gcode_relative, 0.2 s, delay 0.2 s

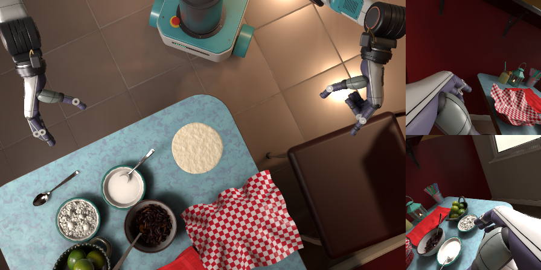R 575 -131 917, 25 82 -52, 93 -36 -13, 93, tips 15 -10 122, 21 103 119, 4 105 123, -13 105 119, -28 101 98. L 342 462 947, 70 -47 -54, -58 -81 -5, 60, tips 15 7 122, 16 -101 119, 7 -37 87, -9 -31 79, -19 -32 71. Camera 556 206 1971, -6 -2 -100, -33 94 0

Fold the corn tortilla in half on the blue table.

T1 G91 G1 X-0.1 Y0.1 Z0.7
T2 G91 G1 X28.0 Y-33.1 Z-18.1 A0.2 B1.9 C-0.6 S35.9
T2 M100 (thumb) 0.0 -7.3 0.0
T2 M100 (index) 0.3 7.2 0.6
